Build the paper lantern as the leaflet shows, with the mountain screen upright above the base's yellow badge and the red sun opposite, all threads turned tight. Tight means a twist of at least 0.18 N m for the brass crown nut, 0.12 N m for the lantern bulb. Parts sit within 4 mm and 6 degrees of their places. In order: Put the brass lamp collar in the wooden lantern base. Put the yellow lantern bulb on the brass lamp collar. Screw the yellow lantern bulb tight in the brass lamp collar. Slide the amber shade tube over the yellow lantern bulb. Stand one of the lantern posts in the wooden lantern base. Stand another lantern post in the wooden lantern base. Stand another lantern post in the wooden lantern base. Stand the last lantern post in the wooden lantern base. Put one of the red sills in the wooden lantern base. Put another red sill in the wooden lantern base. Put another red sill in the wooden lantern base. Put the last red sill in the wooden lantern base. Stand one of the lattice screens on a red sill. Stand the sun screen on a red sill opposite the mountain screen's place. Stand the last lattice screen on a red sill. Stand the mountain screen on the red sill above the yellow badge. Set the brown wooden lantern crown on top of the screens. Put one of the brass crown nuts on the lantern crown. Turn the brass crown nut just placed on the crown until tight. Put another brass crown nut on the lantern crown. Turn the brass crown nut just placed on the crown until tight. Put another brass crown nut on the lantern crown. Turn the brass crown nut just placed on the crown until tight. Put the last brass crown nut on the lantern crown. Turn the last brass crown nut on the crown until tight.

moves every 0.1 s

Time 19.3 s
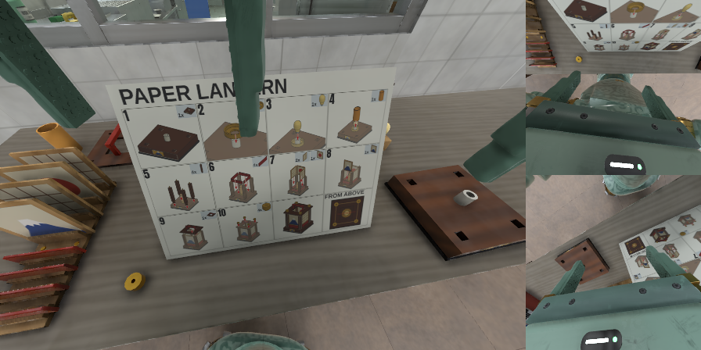C550 R558530269501600500400501507110e621507253 L482520274501600500600499492110e414489280

R500500499 L500500499
hold
L500500500
R500500500e501498499 Le499498500
Re500497499
Re501497498 Le498497500
Re501497498 Le498496500
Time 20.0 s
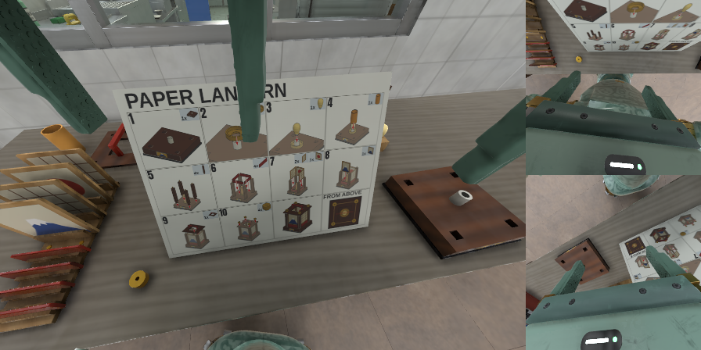C550 R558532270501600500400501507110e621509254 L482523275501600500600499492110e414490282

Re502495497 Le498495500
Re502494497 L500500499e498494500
Re502494496 Le498494500
R500501500e502493495 Le497493499
Re502493495 Le497492499
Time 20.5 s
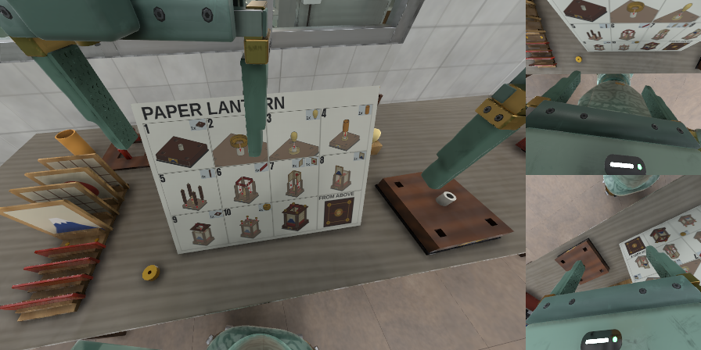C550 R559539274501600499400501507110e622512256 L482530279501600500600499492110e413494285

Re502492495 L500500500e497492499
Re502491494 Le497492499
Re502490494 Le497491499
Re502489494 Le497490498
Re502490494 L499500500e497490498
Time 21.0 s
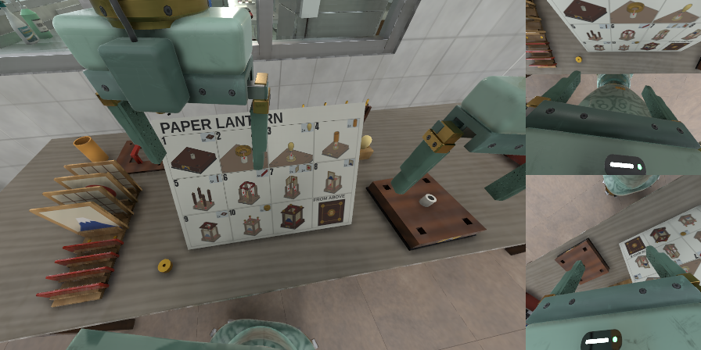C550 R559551280501600499400501507110e624519259 L483542285501600500600499492110e412500291

Re501489494 Le497490498
R500500500e501488493 L500500500e498489498
Re501488493 Le498488497
Re501488494 Le498489497
Re501490495 Le499491498
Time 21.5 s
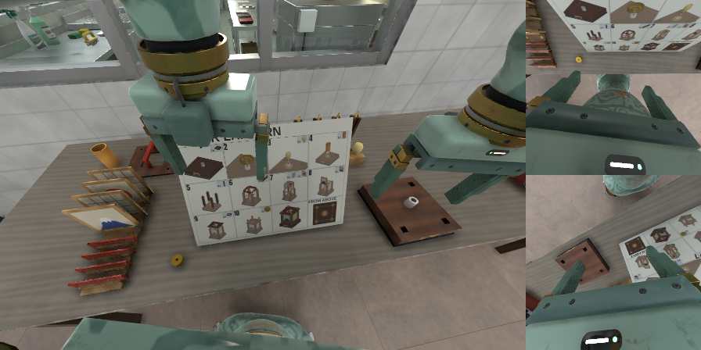C550 R559563286500600499400501507110e625525261 L483554291501600500600499492110e411506295

Re500490495 L500499500e499491498
Re500490495 Le499491498
Re500490495 Le499491498
Re500489495 Le499491498
R500500499e500490496 Le499491498
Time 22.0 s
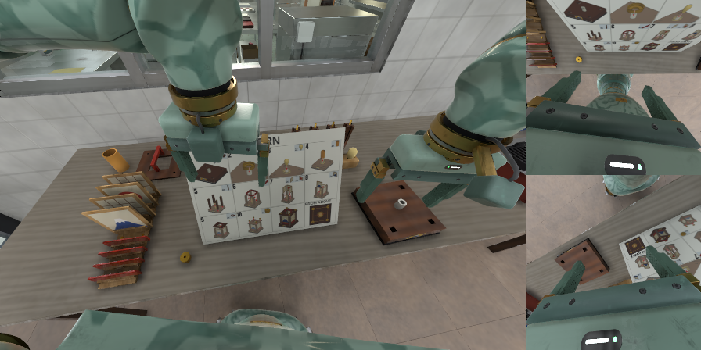C550 R560573290500600499400500507110e625529263 L484564295501600500600499492110e411512299

Re500491496 L500499500e500493499
Re500490496 Le499492499
Re499488496 Le499489498
Re499488496 Le499489498
Re499488497 Le500489499
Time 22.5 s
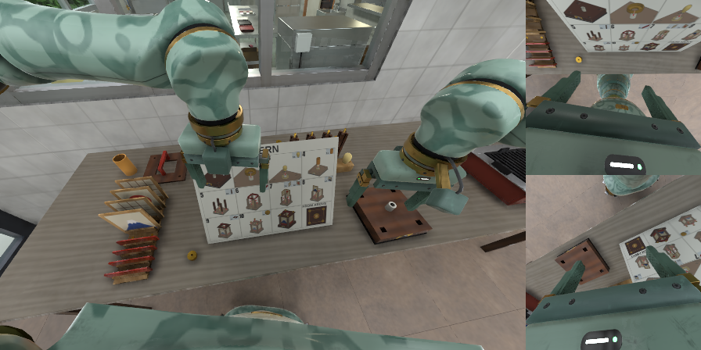C550 R560584294500600499400500507110e626534265 L484575299501600500600499492110e412518302

R501499500e499490497 L500499500e500491499
Re500493497 Le499494499
R500499499e499493498 Le499494499
Re500493498
Re499494499 Le499496500
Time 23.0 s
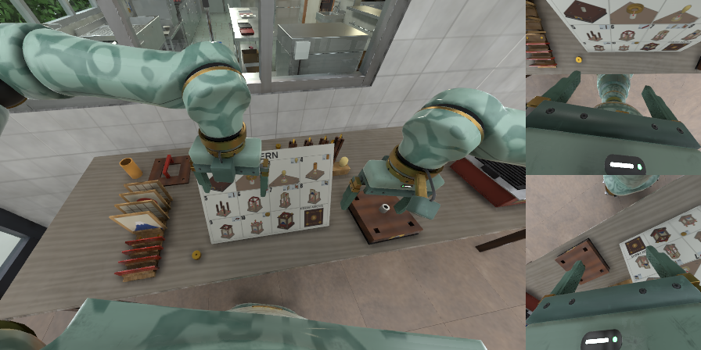C550 R560592297500600499400500507110e626537266 L484582302501600500600499492110e412521303

R500499499500500499500
R500498500
hold
hold
hold
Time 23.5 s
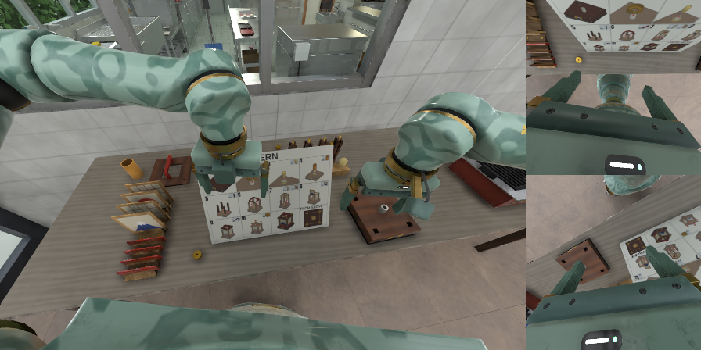C550 R560593297501600499400501507110e625538267 L484584302501600500600499492110e412522304

R500489499501500501468 L487497501500497500500
R500479500 L474496502500493500500
R499475499 L461495503500491500500
R499477499 L453495505500489500500
R499486500 L449494505500487500500
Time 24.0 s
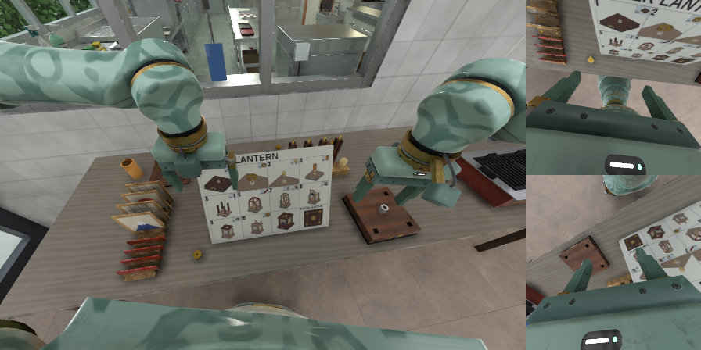C550 R560583297500600500400500507078e626533266 L466582304501600500600499508110e397523296

R500495500 L447494505500487501500
L446494506500487501500
L447494506500487501500
L446494505500487501500
L446494506500486501500
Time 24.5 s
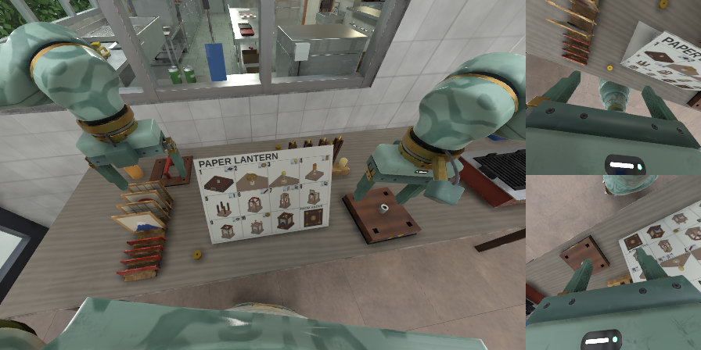C550 R560583297500600500400500507078e625533266 L437579307501600500595499532110e375526274

L447494506500486501500
L450494505500488501500
L459495505500490501500
L469496504500492501500
L483498502
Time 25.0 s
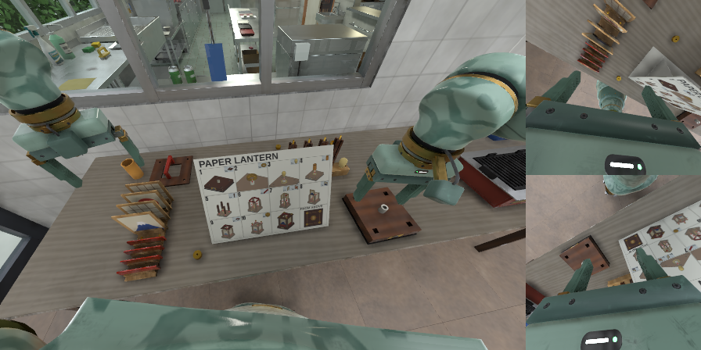C550 R560583297500600500400500507078e625533266 L415577309501600500587499550110e366532258

hold
L499499500
hold
L500499500500499500500
B500497506
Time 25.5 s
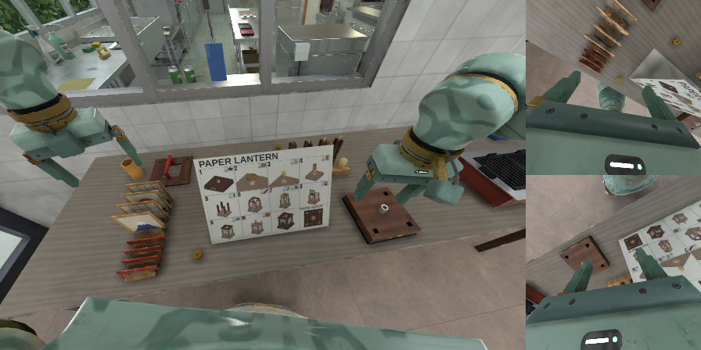C550 R560583297500600500400500507078e625533266 L414576309500600500587500550110e365532257

B501491515
B503484526
B504478537
R501500500 B505472547
B506467555
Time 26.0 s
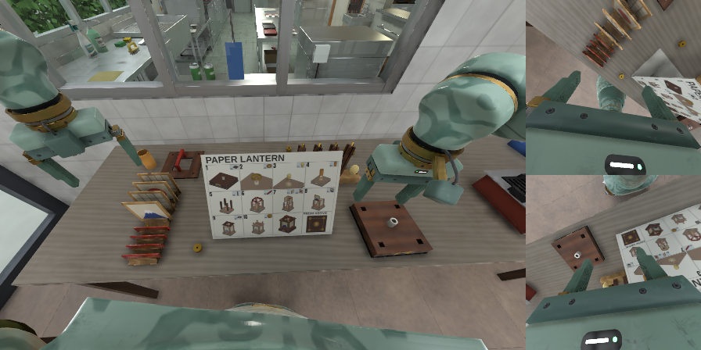C550 R560582297500600500400500507078e625533263 L414576309500600500586500550110e365532260

B507462563
B508459569
B509457574
B509455576
B509454578
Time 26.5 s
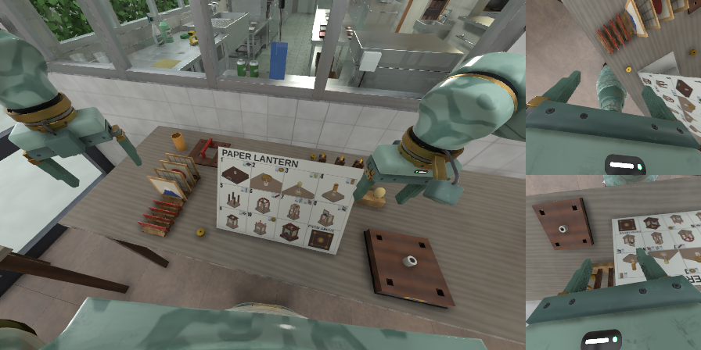C550 R560582297500600500400500507078e625533266 L414576309500600500586500550110e366532257

B509454578
B509455576
B509457572
B508459569
B507463562
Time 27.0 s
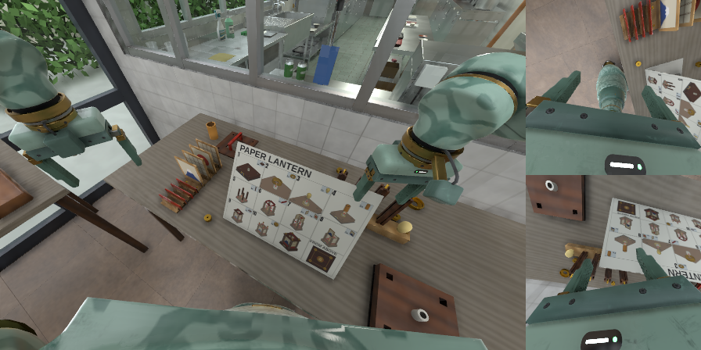C550 R560583297500600500400500507078e625533266 L414576309500600500586500550110e365532257

B506468554
B505473545
B503479536
B502485526
B501491515
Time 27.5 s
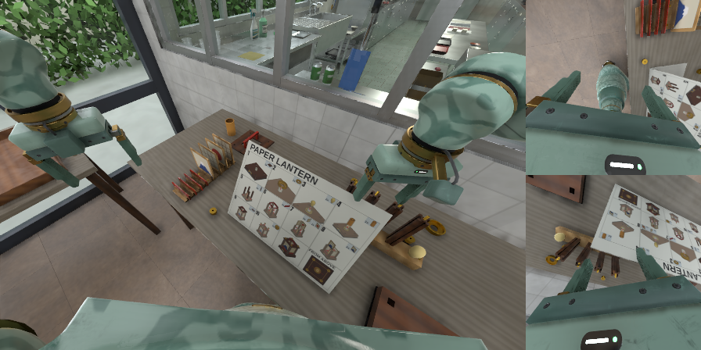C550 R560583297500600500400500507078e625533265 L414576309500600500586500550110e365532258

hold
hold
hold
hold
hold
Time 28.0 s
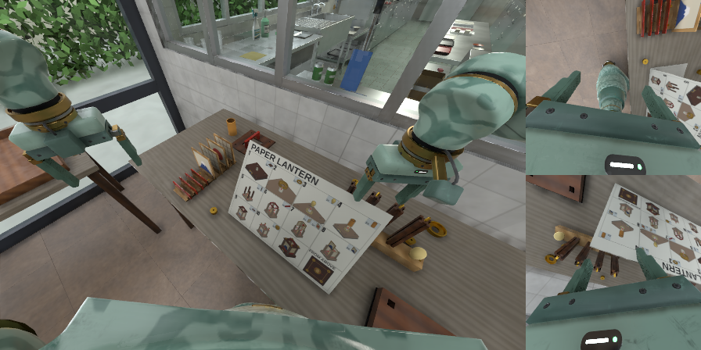C550 R560582297500600500400500507078e625533266 L414576309500600500586500550110e365532257

R512501502500504500500
R525503504500508500500
R537506505500513500500
R545510506500516500500
R550515506500517500500
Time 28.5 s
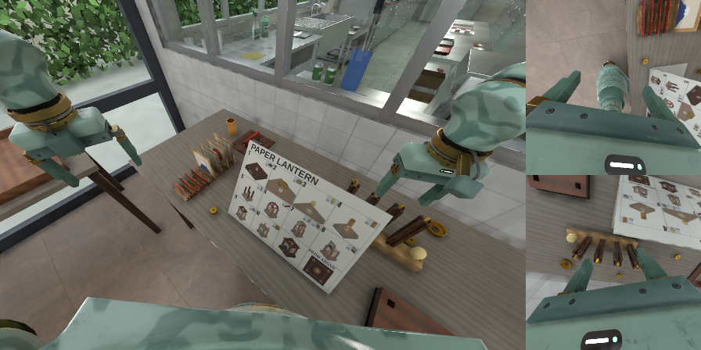C550 R575585300500600500403500525078e632535255 L414576309500600500586500550110e365532257

R551519506500518499500
R551521506500519499500
R550522506500518499500
R550524506500517499500
R548527506500517499500
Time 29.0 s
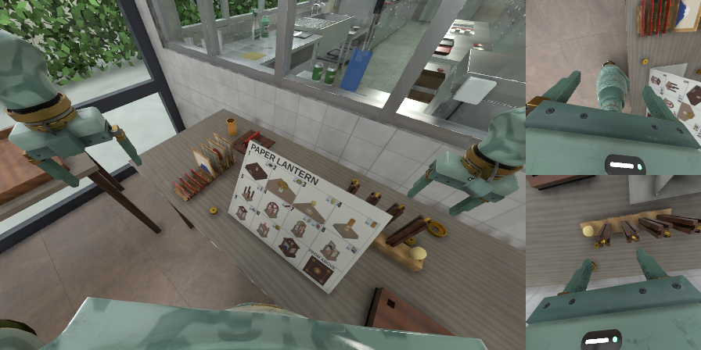C550 R605598304499600499419500558078e636540240 L414576309500600500586500550110e365532257

R546530505501517499500
R545532505501516499500
R544532505500515499500
R543532506500515499500
R543532506501516500500
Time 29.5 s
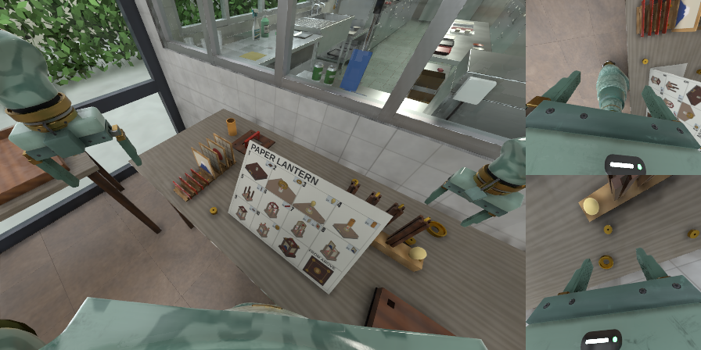C550 R626614307500600499437500578078e637543238 L414576309500600500586500550110e365532257

R544533506501516500500
R544533506501516499500
R542533506500515499500
R538533506500514499500
R532533505501512499500
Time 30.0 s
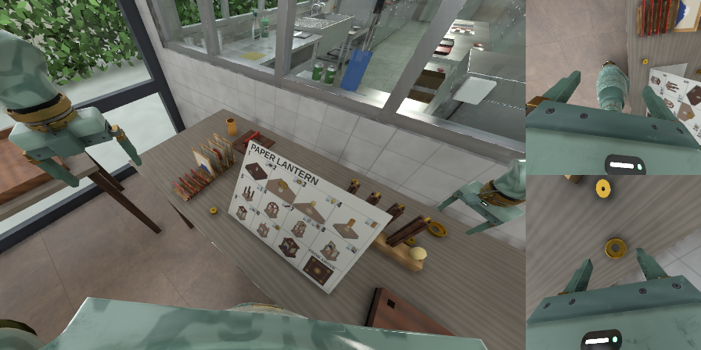C550 R651634311500600499465500593078e634550246 L414576309500600500586500550110e365532257

R521531503501507499500
R509526502501503499500
R502518501e496508510
R500510501500500500500e496502506
R499504501
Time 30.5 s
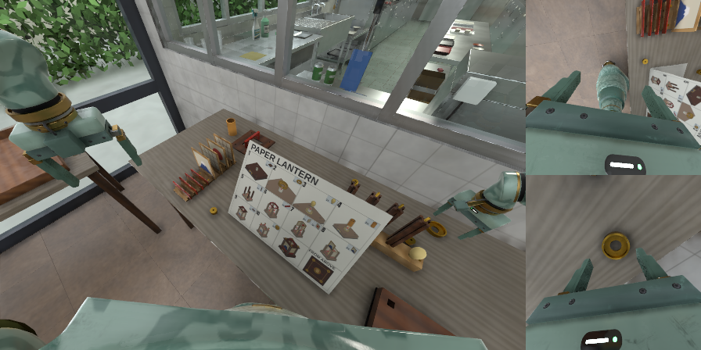C550 R656645312500600500469500595078e631556252 L414576309500600500586500550110e365532257

R499503500
hold
hold
hold
hold
R497508502
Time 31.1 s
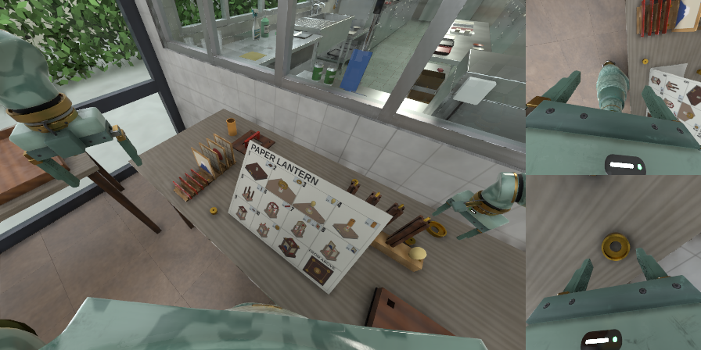C550 R655646312500600500469500595078e631556253 L414577309500600500586500550110e365532257

R495517504
R496519503
R499517500
R500512499
R500506499
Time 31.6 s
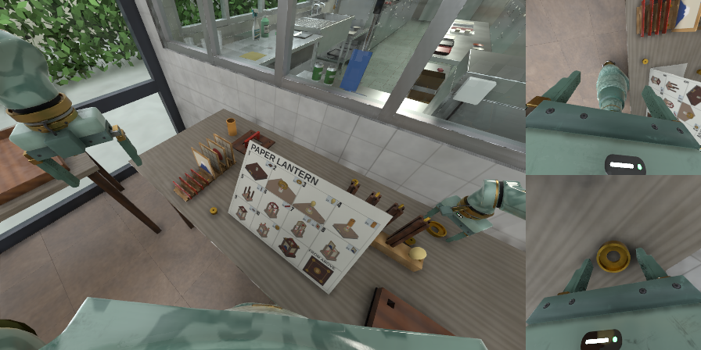C550 R654654313500600500469500595078e627562257 L414577309500600500586500550110e365532257

R500503500
R500502500
R500501500
hold
hold
R500499500500500500475
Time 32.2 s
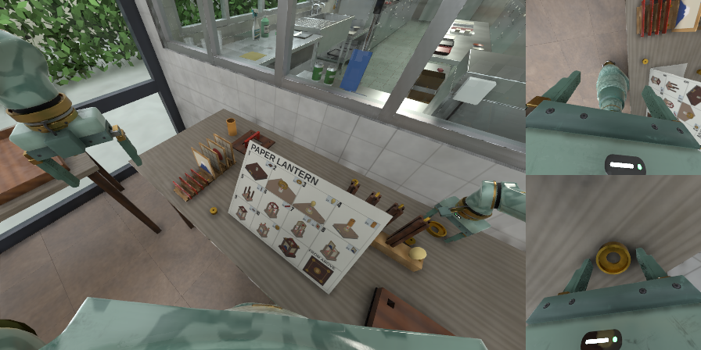C550 R654655313500600500469500595078e627563257 L414577309500600500586500550110e365532257

hold
hold
hold
R500493500
R500482500500500500495
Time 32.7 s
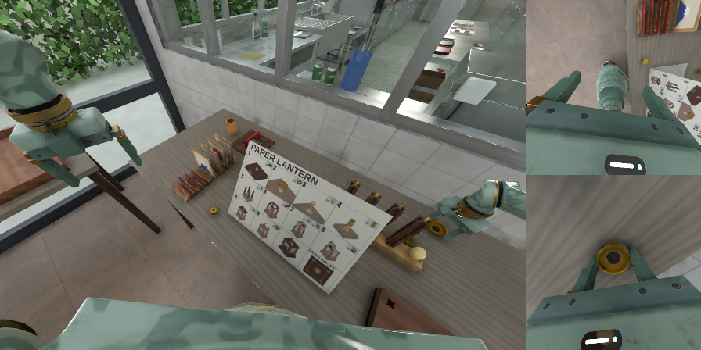C550 R654653313500600500469500595057e627562257 L414577309500600500586500550110e365532257

R500469500
R500458499
R500458499500501500500
R499465499
R499477500
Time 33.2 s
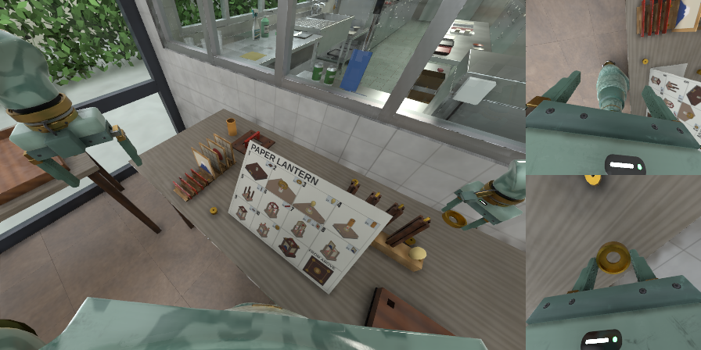C550 R654634313500600500470500595057e633551250 L414577309500600500586500550110e365532257

R500489500
hold
hold
hold
B501503497
B503510488
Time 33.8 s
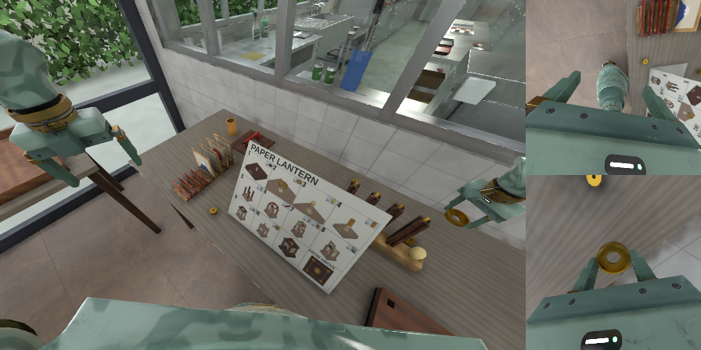C550 R654632313500600500470500595057e633550249 L414577309500600500586500550110e365532258

B507521475
B511532462
B515541452
B518549442
B520554435
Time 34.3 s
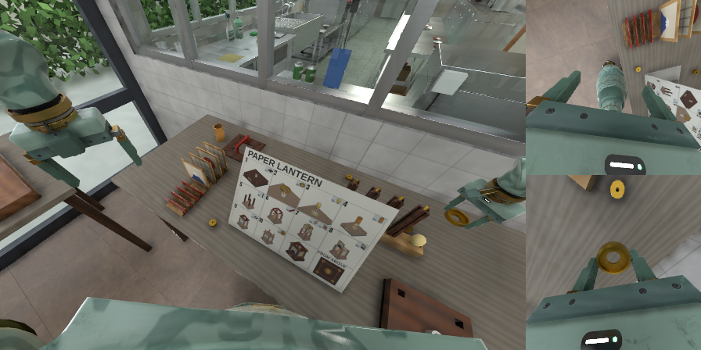C550 R654632313500600500470500595057e633550249 L414576310500600500586500550110e365532257

B522558430
B523560428
B523560428
B522558430
B520554435
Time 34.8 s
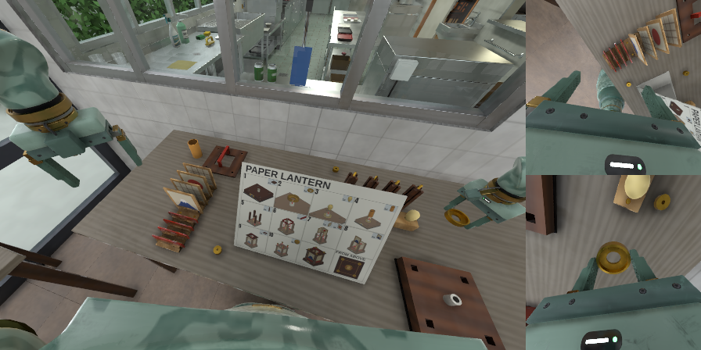C550 R654632313500600500470500595057e634550249 L414577309500600500586500550110e366532257

B517548443
B514540453
B511531464
B507520477
B503509489
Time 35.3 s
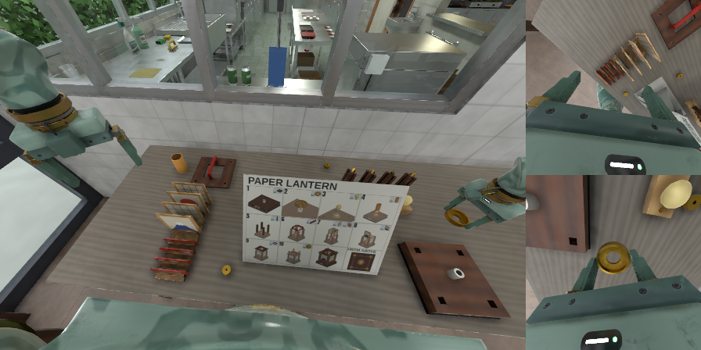C550 R654632313500600500470500595057e634550248 L414577309500600500586500550110e366532257

hold
hold
hold
hold
R494497491
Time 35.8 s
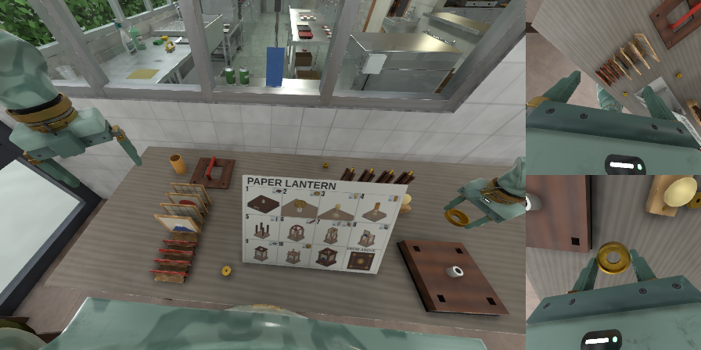C550 R654632313500600500470500595057e633550249 L414577309500600500586500550110e365532257

R490496481
R486494471
R482493464
R479493459
R477493456
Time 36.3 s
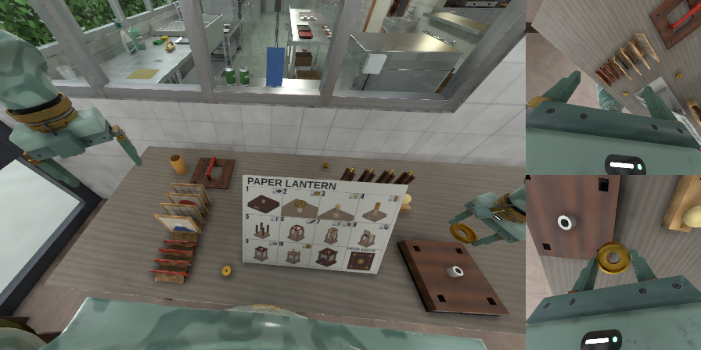C550 R646630297501600500470500595057e638545231 L414577309500600500586500550110e365532257

R477493456
R479495458
R484502467
R489509478
R494514489
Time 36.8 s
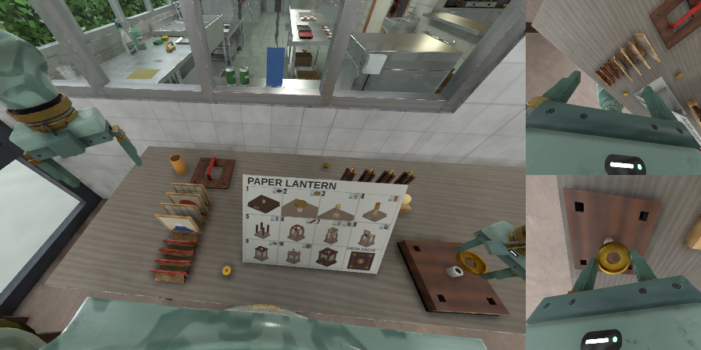C550 R636630278500600500470500595057e638540214 L414577310500600500586500550110e365532257

R498515495
R500511498
R500507499
R500503500
R500501500
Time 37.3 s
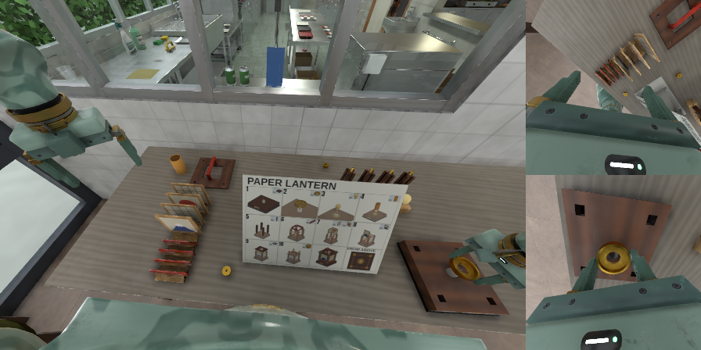C550 R636635276500600500470500595057e638541216 L414577309500600500586500550110e365532257

hold
hold
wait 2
R500500499
R500501499
R501502498
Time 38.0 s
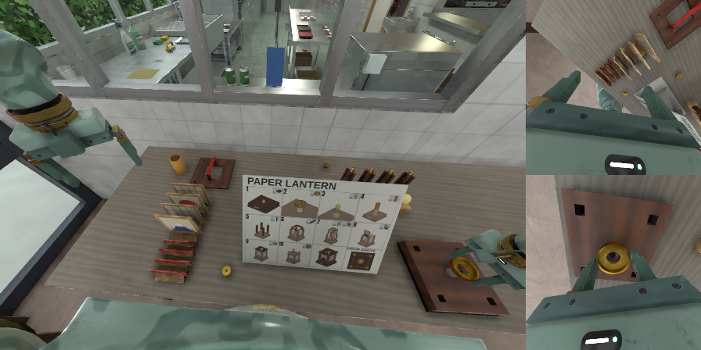C550 R636636276500600500470500595057e638541216 L414577309500600500586500550110e365532257

R500503498
R500504499
R500504500
R500504500
R500505499
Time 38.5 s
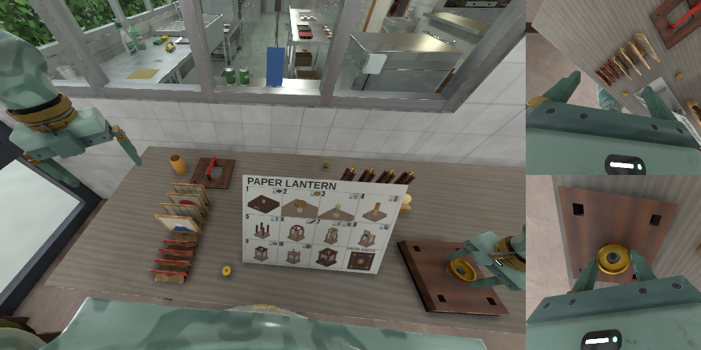C550 R636639276500600500470500595057e638542217 L414577309500600500586500550110e365532257

R500505499
R499504500
R499504500
R500504500
R500504500
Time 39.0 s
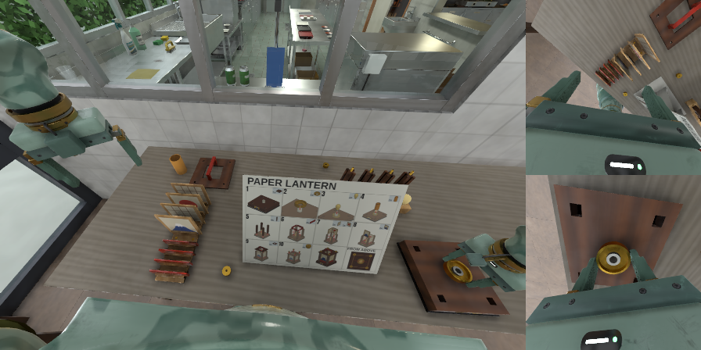C550 R636642276500600500470500595057e638542218 L414577309500600500586500550110e365532257

R500504500
R500504500
R500504499
R500504499
R500504499
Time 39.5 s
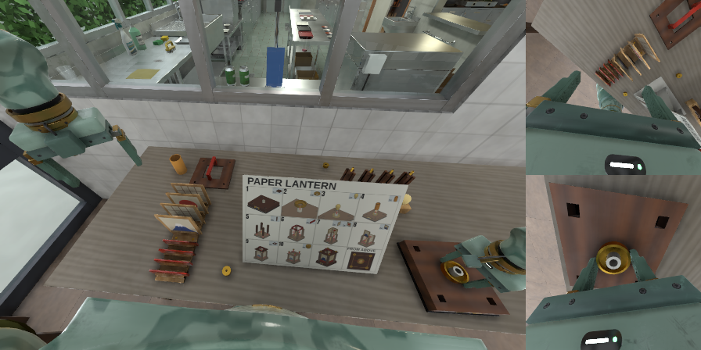C550 R636644276500600500470500595057e638543220 L414577309500600500586500550110e365532257

R500504500
hold
R500500500
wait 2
R500500500500500500521
hold
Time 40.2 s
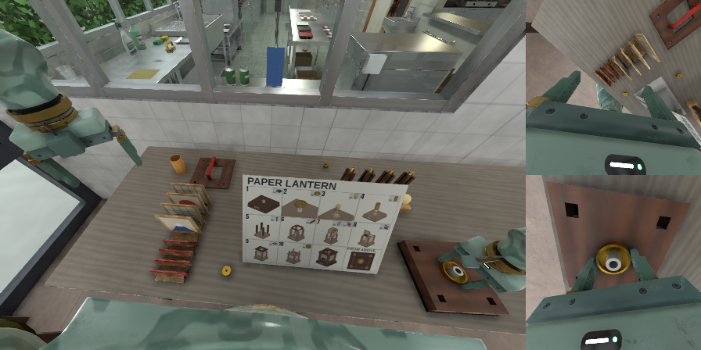C550 R636645276500600500470500595075e638544220 L414577309500600500586500550110e365532257

hold
hold
R500493500
R499482502
R499475509500503500500
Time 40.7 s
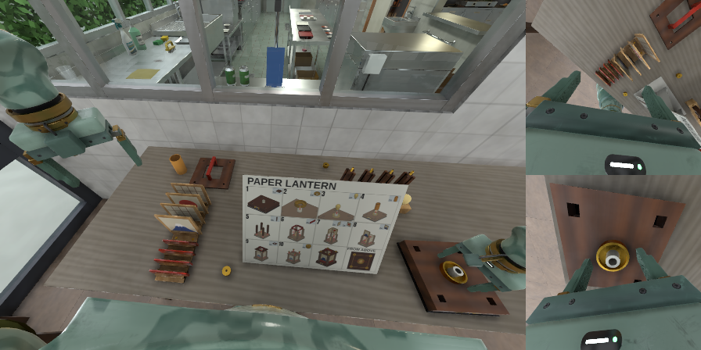C550 R636643276500600500470500595078e638543219 L414577309500600500586500550110e365532257

R498474519500507500500
R496478532500512500500
R495484544500516500500
R495487550500517500500
R494488551501517500500e497506541
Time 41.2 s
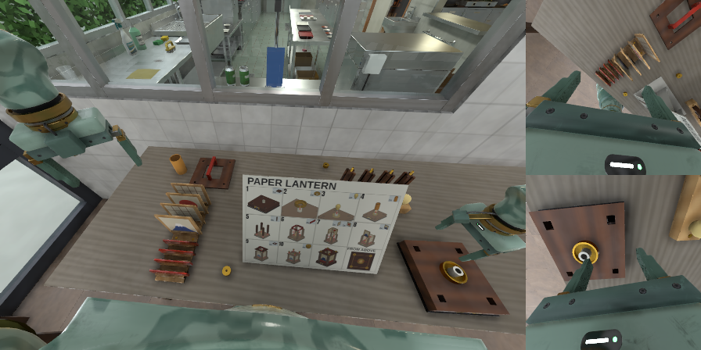C550 R634631295500600499493501600078e638545230 L414577309500600500586500550110e365532257

R494489550501518500500e494504542
R495488550501518499500
R494489550500518500500
R494489550500518500500
R495492545501516499500
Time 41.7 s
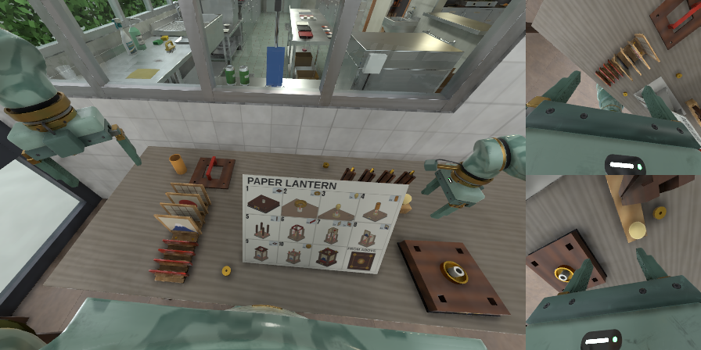C550 R631625320500600499524501597078e632547254 L414576309500600500586500550110e365532257

R496498538501513499500
R497506527501509500500
R498515513501505500500
R500517504
R501511501
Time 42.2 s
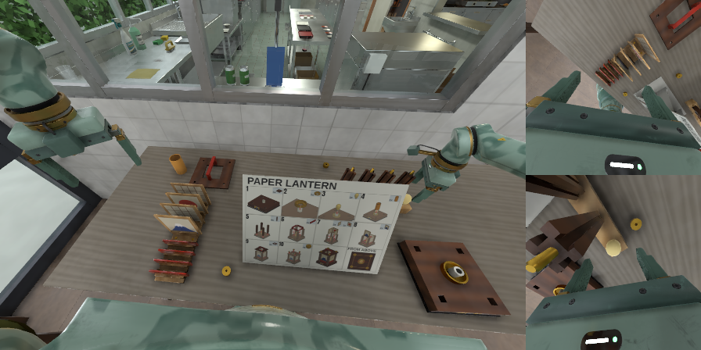C550 R629628335500600500542500591078e624551266 L414576309500600500586500550110e365532257

R501506499
R500503499
R500502500
hold
hold
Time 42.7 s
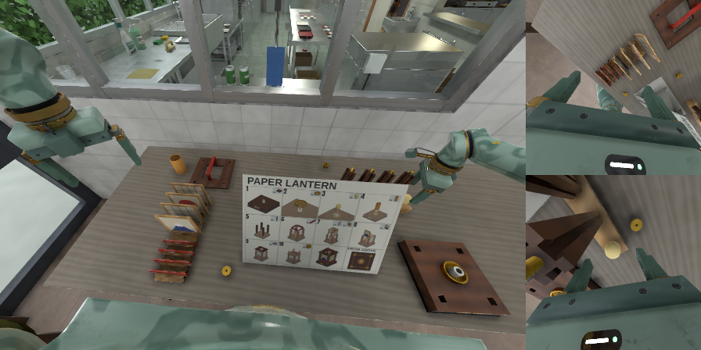C550 R629631335500600500541500591078e624552267 L414576309500600500586500550110e365532257

hold
R500502499500500500476
R500506499
R499512500
R499515500
R499516499
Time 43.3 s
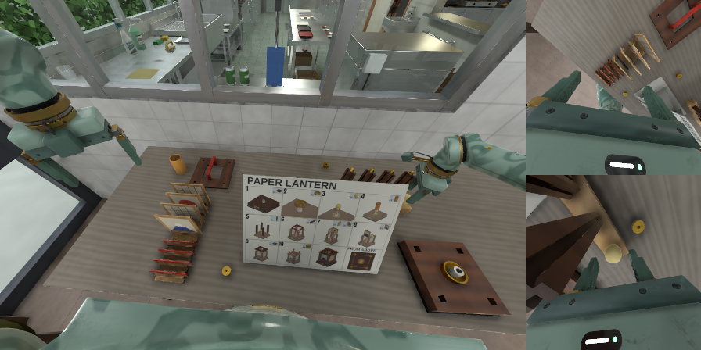C550 R629635335500600500541500591054e623555268 L414576309500600500586500550110e365532257

R500516499
R500512500
R500508500
R500504499
R500502499
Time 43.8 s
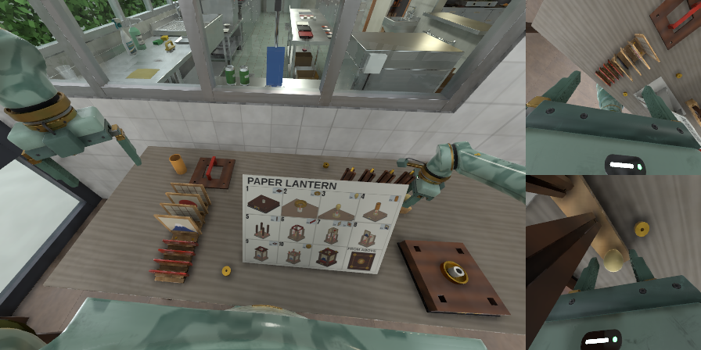C550 R629641335500600500541500591054e621558269 L414576309500600500586500550110e365532257

hold
hold
hold
R500499500500500500473
hold
hold
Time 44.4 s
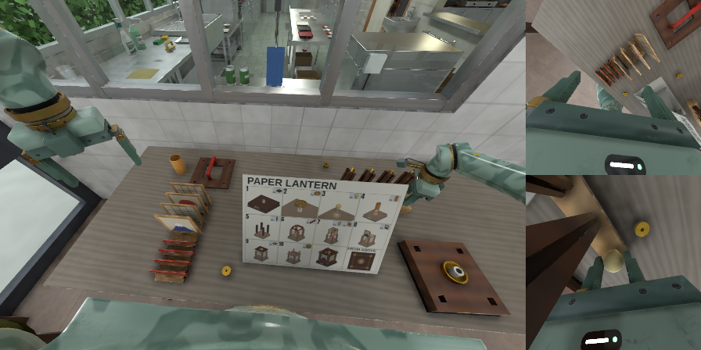C550 R629641335500600500541500591032e621558269 L414576309500600500586500550110e365532257

hold
R500494499
R500483499500500500495
R500472498
R500466496500499500500
